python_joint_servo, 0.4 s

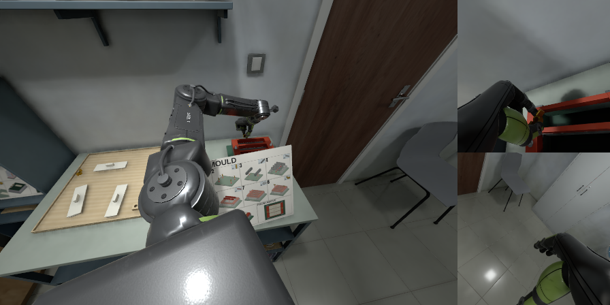R joints 127 93 -82 125 -85 96 -147, 331 -378 1210, 0 0 -100, 100 1 0, 96, tips 15 -12 123, 21 106 124, 4 106 125, -13 107 122, -28 104 102. L joints 103 78 -122 80 58 -80 106, 408 648 943, -1 1 -100, 9 -100 -1, 3, tips 15 -34 124, 16 -59 126, 7 -45 62, -10 -42 56, -22 -42 51. Torso joints 461. Base. Head 66 43. Camera 55 77 1435, 30 67 -68, 91 -41 0
right.servo_j([2.225, 1.615, -1.439, 2.189, -1.488, 1.679, -2.569])
right.gripper.move(0.096)
right.move_thumb(0.015, -0.012, 0.123)
right.move_index(0.021, 0.106, 0.124)
right.move_middle(0.004, 0.106, 0.125)
right.move_ring(-0.013, 0.107, 0.122)
right.move_little(-0.028, 0.104, 0.102)
left.servo_j([1.802, 1.353, -2.129, 1.404, 1.016, -1.395, 1.845])
left.gripper.move(0.003)
left.move_thumb(0.015, -0.034, 0.124)
left.move_index(0.016, -0.059, 0.126)
left.move_middle(0.007, -0.045, 0.062)
left.move_ring(-0.010, -0.042, 0.056)
left.move_little(-0.022, -0.042, 0.051)
torso.move(0.461)
base.move(0.000, 0.000, 0.000)
head.move(1.150, 0.752)

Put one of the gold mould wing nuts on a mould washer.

right.servo_j([2.225, 1.616, -1.440, 2.190, -1.488, 1.678, -2.569])
left.servo_j([1.751, 1.062, -2.118, 1.206, 1.146, -1.411, 1.883])
left.gripper.move(0.000)
left.move_thumb(0.017, -0.045, 0.120)
left.move_index(0.018, -0.048, 0.122)
left.move_ring(-0.011, -0.043, 0.056)
left.move_little(-0.022, -0.042, 0.050)
